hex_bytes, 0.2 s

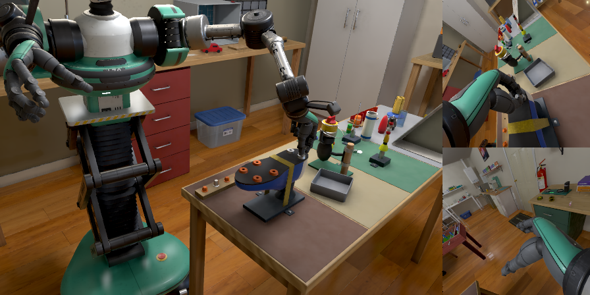R -254 205 556, 81 54 -25, -26 -6 -96, 96, tips 15 -12 123, 21 106 124, 4 106 125, -13 107 122, -28 104 102. L 254 442 856, 0 100 0, -60 0 -80, 6, tips 16 -36 124, 24 -56 124, 7 -58 125, -10 -40 64, -21 -39 58. Base. Camera 614, 2 46 89, 100 -5 0

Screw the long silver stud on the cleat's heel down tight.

8008008008008008000008008008008008008008008008008008008008008008008008088078097F7CFDFFF7F77EE7F97FD80C7FE7F58107F78018017E08067F97EF800800800
